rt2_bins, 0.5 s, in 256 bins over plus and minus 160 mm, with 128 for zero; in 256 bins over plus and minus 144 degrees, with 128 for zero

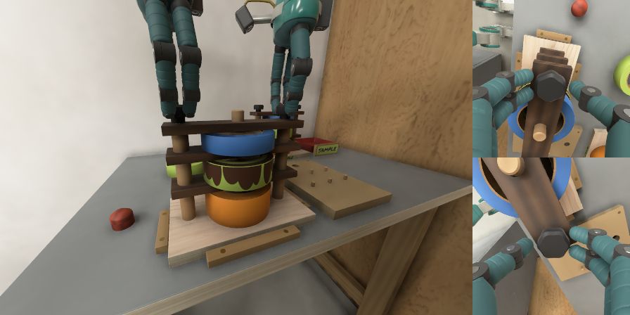R 400 -226 1012, 0 0 -100, 89 -46 0, 39, tips 0 -28 145, 12 28 147, -12 27 147. L 416 -56 1014, 0 0 -100, 100 6 0, 38, tips 0 28 145, 12 -27 147, -12 -27 146. Base. Head -25 18. Camera 188 -39 1011, 86 -39 -32, -42 -91 0

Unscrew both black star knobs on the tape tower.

0 129 129 128 128 128 72 176 128 128 128 128 128 128 128 128 128 128 127 128 128 128 73 177 128 128 128 128 128 128 128 128 128 128 128 128 128 128
